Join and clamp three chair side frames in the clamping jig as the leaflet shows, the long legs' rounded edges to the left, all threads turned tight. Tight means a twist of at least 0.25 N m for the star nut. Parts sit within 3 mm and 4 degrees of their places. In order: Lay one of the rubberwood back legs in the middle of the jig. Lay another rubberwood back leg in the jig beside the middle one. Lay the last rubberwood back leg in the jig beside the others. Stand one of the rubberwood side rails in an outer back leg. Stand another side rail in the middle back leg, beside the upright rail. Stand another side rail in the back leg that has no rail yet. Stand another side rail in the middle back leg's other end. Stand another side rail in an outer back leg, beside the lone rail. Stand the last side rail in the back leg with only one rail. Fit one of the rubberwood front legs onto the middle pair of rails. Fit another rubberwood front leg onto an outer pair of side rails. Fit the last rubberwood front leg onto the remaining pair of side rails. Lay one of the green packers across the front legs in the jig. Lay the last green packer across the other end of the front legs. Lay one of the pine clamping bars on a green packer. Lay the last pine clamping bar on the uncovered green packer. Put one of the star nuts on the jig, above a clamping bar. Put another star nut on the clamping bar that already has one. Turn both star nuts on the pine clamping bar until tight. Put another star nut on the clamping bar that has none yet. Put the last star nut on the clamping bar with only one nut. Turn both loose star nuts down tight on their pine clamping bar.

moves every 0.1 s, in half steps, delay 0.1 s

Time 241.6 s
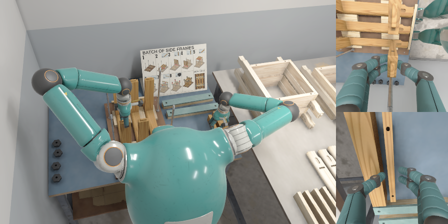C550 R592824497500600500403500478027t500477645i512521647m488521647e647736455 L470768457500600500526500403013t500516645i512486646m488486646e412675424

R498534500t500504500i500496500m500496500 L500508500
R500522500t500505500i500495500m500495500e495506503 L500508500
Rt500505500m500495500 L500508500
R500502500t500499500i500495500m500495500
Rt500498500i500495500m500495500
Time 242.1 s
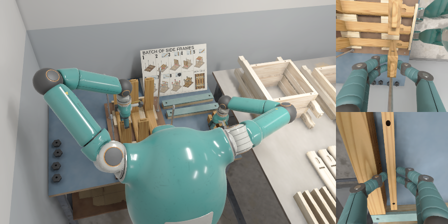C550 R592829497501600500403501477018t500481646i512517647m488516647e646738456 L470770457500600499526500403013t500516645i512486646m488486646e413675425

R500502500i500495500m500495500
Ri500495500m500495500
Ri500495500m500499500
Rt500509497i500494498m500494498 L500500500
Rt500518493i500489495m500488495
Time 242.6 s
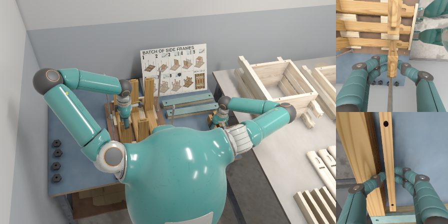C550 R592829497500600500403500477017t500479646i512512647m488513647e646738456 L470770457500600500526500403013t500516645i512486646m488486646e413675425

Rt500525489i500484492m500483492
R500498500i500484492m500483492
R500478500i500482492m500482492 L500502500
R500456500 L500506500
R500438500 L500508500
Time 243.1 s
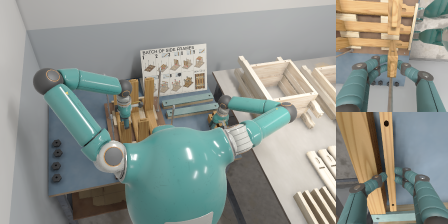C550 R592826497500600500403500478013t500482645i512512647m488512647e646737456 L470771457500600500526500403013t500516645i512486646m488486646e413676425

R496434499500502502500 L500508500t500483492i500512495m500514495
R481438501494510509500 L500504500t500494498i500504499m500505499
R461448507488520515500 L500502498t500501500i500499500m500499500
R439450513481532524500 Lt500502500i500498500m500498500
R419446519474542530500 L500500500t500503500i500497500m500497500
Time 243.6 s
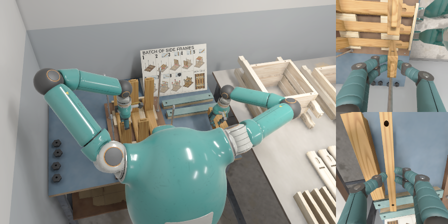C550 R586810497492600495401491488013t500482645i512512647m488512647e647730456 L470771457500600500526500403016t500517645i512484646m488484647e413676425

R411446525469548533500 Lt500504500i500496500m500496500
R408450530467548533500 L500492500t500506500i500495500m500494500
R408456536465546530500 L500468500t500504500i500495500
R407460540466544528500 L500444500500504500500
R407462540464542528500 L503444505500522500500
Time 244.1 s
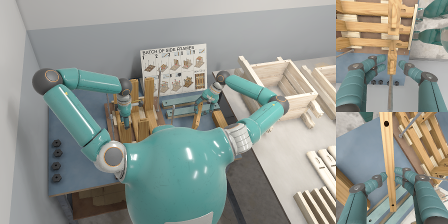C550 R561797505458588478413468537013t500482645i512512647m488512647e639736465 L470767457500600500526500403028t500523645i512478646m488478647e413675424

R406464536463542530500e456530534 L507454512500546502500
R404466527463540530500 L513460522497574503500
R402466520465538532500 L517462529497594503500e513502520
R399472507462534538500 L524466537497604503500e520502528
R400482495459532541500 L528470542497606503500e528504536
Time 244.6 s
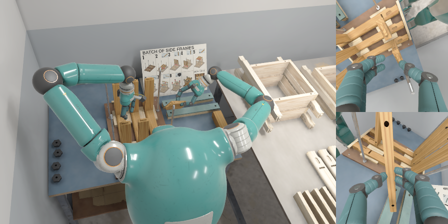C550 R531787513424558473447468579013t500482645i512512647m488512647e626748474 L474754464498600500456499410029t500524645i512477646m488477647e415674425

R407494483456528543500 L531474549497606503500
R414508472456524544500 L534476554495606503500
R419524461456518544500 L537480559495606503500
R425532456456512543500 L538484561496608501500e539522549
R438532459463506532500 L537488559496608499500e536522544
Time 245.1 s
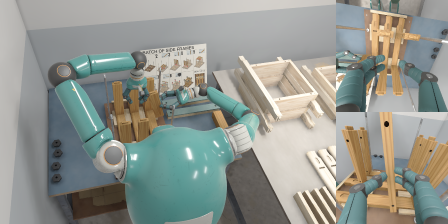C550 R507789505404513475473490596013t500482645i512512647m488512647e615772467 L483748479496600499401496487029t500524645i512477646m488477647e424679438

R455524468474502522500 L533492556496606499500e533526539
R476514480485500511500 L528496551498606500500e530530537
L527494548499606498500e527528532
L524500543497602497500e525530531
L523500541499596498500e524526527
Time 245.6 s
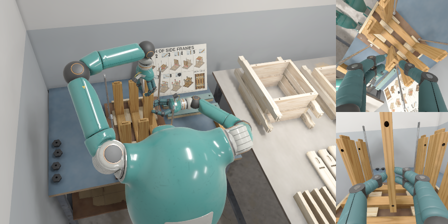C550 R501792500403500475475501597013t500482645i512512647m488512647e610780463 L491746492498600500434499575029t500524645i512477646m488477647e432687448

L518498534500582498500e522518520
L514498524500562500500
L507500514500534500500
hold
hold
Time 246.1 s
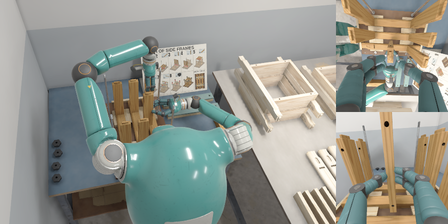C550 R501792500403500475475500597013t500482645i512512647m488512647e610780463 L494746498499600500475499597029t500524645i512477646m488477647e436690451

hold
Rt500522490i500481491m500482491 L501524496500496498500
L501546494501494496500
L501554494
L500548498500498498500
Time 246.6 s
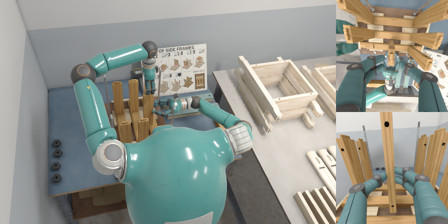C550 R501792500403500475475500597013t500482645i512512647m488512646e610780463 L494752497501600501472499596029t500524645i512477646m488477647e434692452

L500546498
L500542498t500497501i500503501m500505500e497514503
L500526500t500496501i500504501
L500510502t500496500i500504500m500506500
Lt500495500i500506500m500506500
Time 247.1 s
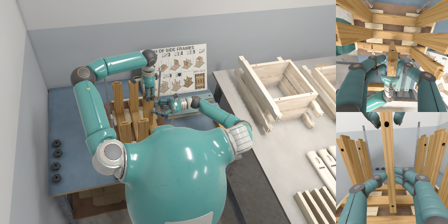C550 R501792500403500475475500597013t500482645i512512647m488512646e610780463 L494762497501600501471500596023t500521646i512480647m488481647e433697453

R498500500500500502500 L500502500t500494500i500506500m500506500
Li500505500m500506500
Lt500500499i500506500m500501500
Lt500494497i500504498m500506497
Lt500485494i500510496m500512495
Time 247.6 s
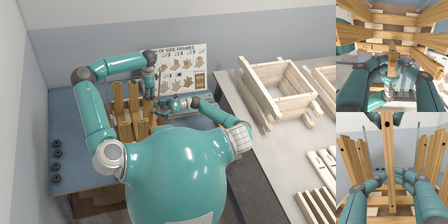C550 R501792500403500475475500597013t500482645i512512647m488511646e610780463 L494762497501600501471500596016t500518646i512485647m488485648e433697453

Rt500517493i500485493m500486494 Lt500476489i500515493m500518492
R502500500t500506498i500495498m500495498 Lt500476488i500517492m500518492
R504500501t500499500i500501500m500501500 Lm500519492
Rt500498500i500502500m500502500 Lt500477489
R508500502t500497500i500503500m500503500
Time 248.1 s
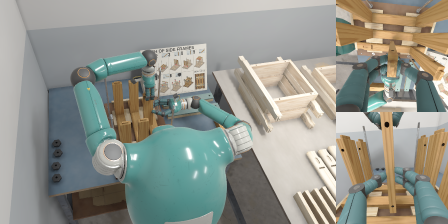C550 R501792500403500475475500597017t500479645i512514647m488514647e610780463 L494763497501600501471500596013t500516645i512486646m488486647e433697453

R531500508t500496500i500504500m500504500
R554502514500500498500t500492500i500511500m500510500
R558504515495500486500t500496500i500509500
R552502513488498472500t500499500i500506500m500506500
R545502511481496454500t500494500i500510500m500511500
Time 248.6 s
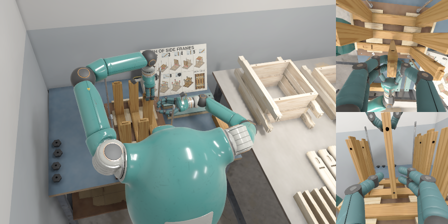C550 R513793503404508474475507597033t500473645i512523647m488523647e618775463 L494763497501600501471500596013t500516645i512486646m488485647e433697453

R545506511473498437500t500489500i500514500m500514500 L503498497
R555508512470502431500t500489500 L513494483
R567512511468506432500 L526490463499502498500
R584514509469512434500 L540490440497502497500
R599516509470518439500e533414508 L548496424497504497500e509486498
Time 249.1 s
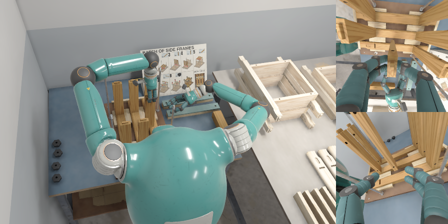C550 R530796506422554469494544590057t500462645i512537647m488536647e627749472 L499761489502600500472501596013t500516645i512486646m488485647e433696453

R607512502475522444500 L551508414496504499500e514484502
R608510497480524449500 L546518415e519490505
R607510492484530450500 L534518432498502501500
R606506488488534451500 L522514454
R605510483490538452500 L511510472
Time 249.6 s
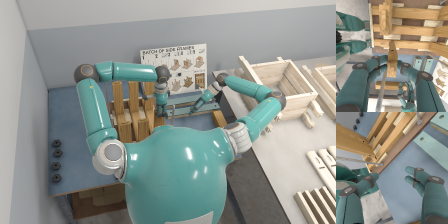C550 R557799506444578473535552578058t500462645i512537647m488537647e636734469 L509764471502600498475502597013t500516645i512486646m488485647e436694453

R605514483493540453500 L506508483
R603518485498542452500 L502502492
R603524485502546451500
R600528486506548452500
R598532488507548454500
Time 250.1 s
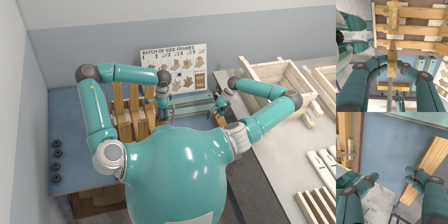C550 R589805501478597489584524549058t500462645i512537647m488537647e647718456 L510766468502600497475503597013t500516645i512486646m488485647e437694454

R585532489510544461500
R568532491510536469500 L500500500500500502500
R543536494507524481500
R521538499503512488500
R506526500
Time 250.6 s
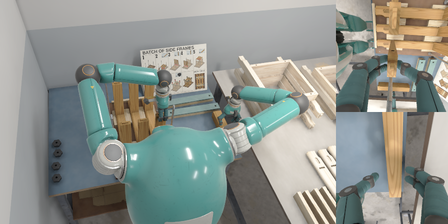C550 R605814499500600499597501525058t500462645i512537647m488537647e649717452 L510766468501600497475503597013t500516645i512486646m488485647e438694454

hold
hold
hold
R500518502501500502500 L502506499502500500500
R499538504503498503500 L505514497502498499500
R500546502 L502514499
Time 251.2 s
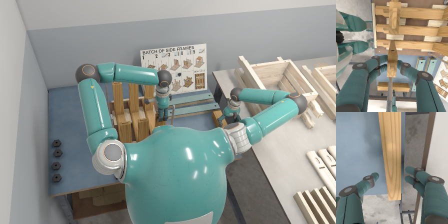C550 R605817500501600499597500524058t500462645i512537647m488537647e649719453 L511766468501600498475502597013t500516645i512486646m488485647e438694454

R500542502e493518513 L500506500
R500538500 L500506500
R500534500t500504500i500496500m500496500 L500508498
R500522498t500505500i500495500m500495500 L500510500
R500508500t500505500i500495500m500495500 L500508500
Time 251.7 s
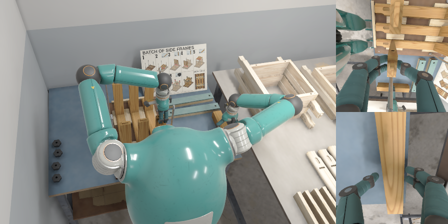C550 R605828500500600500597500525057t500463645i512537647m488536647e647725456 L511769467502600498474502596013t500516645i512486646m488485647e438696454

R498502501t500505500i500495500m500501500
R498502500t500505500i500494500m500501500
R500502500t500505500i500499500 L500500500
Rt500508498i500492498m500492499
Rt500516495i500485496m500485497
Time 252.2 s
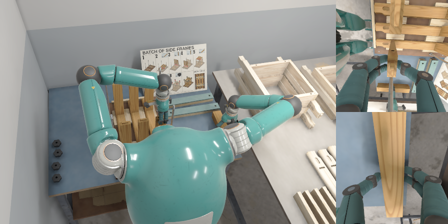C550 R605829500500600500597500525048t500469646i512533647m488534647e647726457 L511770467502600498474502596013t500516645i512486646m488485647e438696455

Rt500523492i500479494m500480495
R500496500t500523492
R500478500t500524492i500479495 L500502500
R500456500 L500506500
R500438500 L500508500
R497428497 L500506500t500483493i500514495m500515494
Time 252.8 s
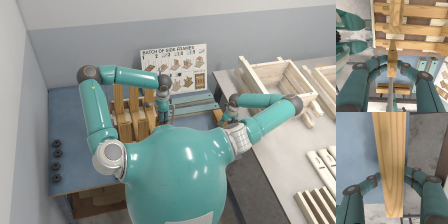C550 R605825500500600500597500525044t500470645i512531647m488531646e648723455 L511771468502600498474502596013t500516645i512486646m488485647e438697455

R483426496498500500500 Lt500494498i500505498m500505498
R464428495 Lt500501500i500499500m500499500
R448424493498500500500 L500502500t500502500i500498500m500498500
R438416491496500499500 L500500500t500503500i500497500m500497500
R434414491 L498498500t500504500i500496500m500496500
